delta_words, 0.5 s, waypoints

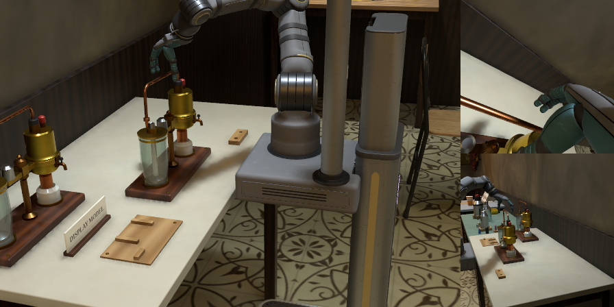R -183 443 1551, -6 100 5, -69 -8 72, 70, tips 13 -2 105, 20 81 105, 5 81 105. Base. Camera 733, -1 40 92, 100 3 0

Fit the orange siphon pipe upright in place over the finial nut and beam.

R right 1 up 76 near 1 tipaway 0 close 1t500500500i500500500m500499499 B500500500
